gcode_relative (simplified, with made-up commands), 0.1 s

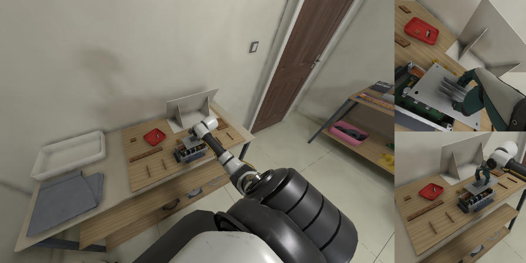R 512 -429 108, 0 0 -100, 98 -20 0, 39, tips 15 20 124, 24 74 125, 7 74 125, -10 43 56, -22 41 51. Base. Head -39 45. Camera 54 -56 760, 54 -44 -71, -63 -78 0

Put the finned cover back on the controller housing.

G91 G1 X1.8 Y3.9 Z-0.3 A0.0 B0.0 C0.0 S23.9
